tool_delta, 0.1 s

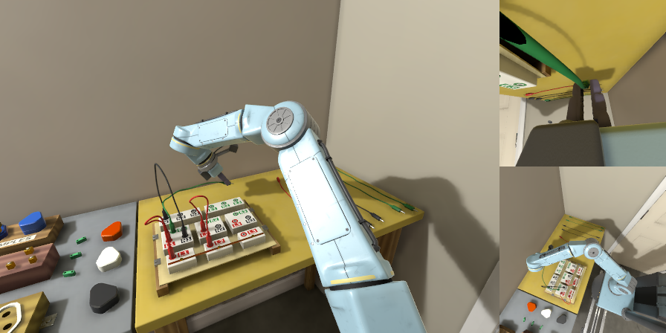R -93 357 682, 49 84 25, -46 0 89, 10. Camera 426, -2 41 91, 100 4 0

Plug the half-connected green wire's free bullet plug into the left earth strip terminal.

R495498487506514511490
